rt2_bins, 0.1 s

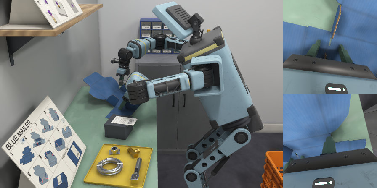R 595 -113 78, 18 -3 -98, -9 -100 2, 0. L 526 97 18, 52 -5 -85, -10 -100 0, 60. Base. Camera 63 1674 751, 20 -91 -37, -98 -21 0

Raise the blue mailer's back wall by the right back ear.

0 121 130 130 127 122 126 254 128 128 128 128 128 128 115 128 128 128
